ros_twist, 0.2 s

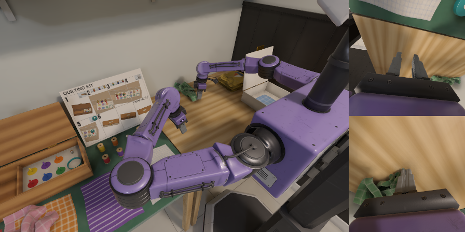R 650 -87 38, 4 2 -100, -87 49 -2, 2. L 396 228 139, 1 -31 -95, 100 4 -1, 30. Base. Camera -65 541 717, 64 -38 -67, -53 -85 -2

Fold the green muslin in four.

right_twist: {linear: {x: -0.055, y: -0.011, z: 0.139}, angular: {x: 0.07, y: -0.03, z: 0.00}}
right_gripper: {position: 0.003}
left_twist: {linear: {x: 0.000, y: 0.000, z: 0.000}, angular: {x: 0.00, y: 0.00, z: 0.00}}
left_gripper: {position: 0.030}
cmd_vel: {linear: {x: 0.000, y: 0.000}, angular: {z: 0.00}}
